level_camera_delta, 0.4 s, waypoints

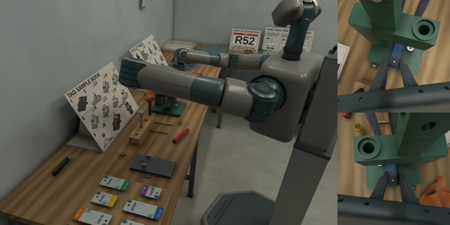R 37 704 1352, -19 92 -34, -87 0 48, 33. L 10 702 1243, -5 92 39, 99 0 14, 33. Base. Camera 751, 1 51 86, 100 -3 0

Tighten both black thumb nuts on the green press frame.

R505498507498462500500 L500499507502492501467 B500500500
